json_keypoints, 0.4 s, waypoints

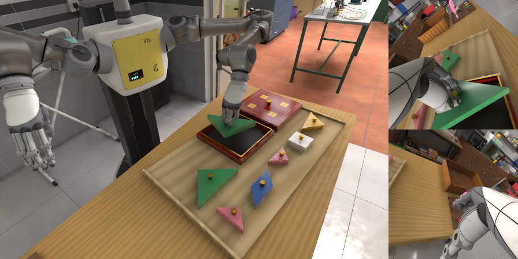R 414 -455 242, 0 0 -100, 93 -37 0, 104, tips 9 -10 133, 25 112 135, 6 113 135, -11 113 131. L 557 80 111, -1 2 -100, -45 89 2, 4, tips 17 -39 134, 27 -60 136, 7 -59 135, -11 -46 62. Camera 976 -447 609, -59 50 -63, 67 74 -5
{"right": {"points": [414.5, -455.3, 361.6, 356.4, -432.4, 241.8, 471.5, -477.9, 241.3], "thumb": [8.8, -10.0, 133.1], "index": [24.9, 112.3, 134.9], "middle": [6.5, 112.7, 135.3], "ring": [-11.4, 113.1, 131.3]}, "left": {"points": [558.0, 78.4, 230.6, 551.7, 91.4, 110.8, 562.6, 69.6, 110.4], "thumb": [16.6, -39.0, 134.0], "index": [26.6, -60.0, 135.7], "middle": [6.7, -59.0, 134.7], "ring": [-11.1, -45.6, 62.0]}}

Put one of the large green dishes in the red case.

{"right": {"points": [414.4, -454.9, 361.8, 356.4, -432.1, 242.1, 471.5, -477.5, 241.5], "index": [24.9, 112.2, 134.9], "middle": [6.5, 112.7, 135.4]}, "left": {"points": [562.5, 167.5, 224.6, 562.0, 181.0, 105.0, 562.2, 161.0, 104.4], "thumb": [16.6, -46.9, 131.5], "index": [25.2, -54.9, 134.5], "middle": [6.5, -56.2, 133.3], "ring": [-11.0, -45.7, 62.6]}}
